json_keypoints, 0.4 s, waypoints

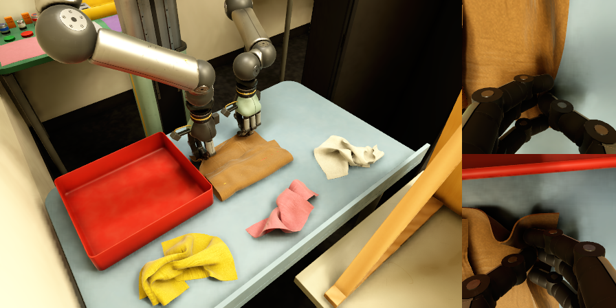R 353 -96 20, -4 0 -100, -100 -1 4, 0, tips 0 -11 145, 23 -5 143, 0 6 148, -23 -5 144. L 350 70 25, 1 0 -100, -100 -1 -1, 0, tips 0 8 145, 23 4 142, 0 -8 149, -23 5 142. Base. Camera 974 -440 714, -58 41 -70, 60 80 -2
{"right": {"points": [357.2, -96.3, 139.5, 362.5, -95.8, 19.2, 342.5, -95.9, 20.0], "thumb": [0.0, -11.4, 145.0], "index": [23.0, -4.7, 142.6], "middle": [0.0, 6.0, 147.9], "ring": [-23.0, -4.6, 143.9]}, "left": {"points": [349.2, 70.6, 145.4, 340.0, 70.4, 25.3, 360.0, 70.5, 25.4], "thumb": [0.0, 8.3, 144.8], "index": [23.0, 4.0, 142.5], "middle": [0.0, -8.5, 148.5], "ring": [-23.0, 5.5, 142.1]}, "base": [0.0, 0.0, 0.000]}

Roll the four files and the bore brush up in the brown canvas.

{"right": {"points": [352.9, -96.1, 138.3, 360.1, -96.9, 18.0, 339.7, -96.9, 18.6], "thumb": [0.0, 10.2, 133.5], "index": [23.0, -7.5, 141.4], "middle": [0.0, -10.5, 140.7], "ring": [-23.0, -9.7, 140.7]}, "left": {"points": [345.9, 70.6, 146.1, 337.7, 70.4, 26.0, 358.1, 70.5, 26.3], "thumb": [0.0, -11.9, 133.1], "index": [23.0, 6.7, 141.1], "middle": [0.0, 9.2, 141.4], "ring": [-23.0, 6.7, 141.4]}}
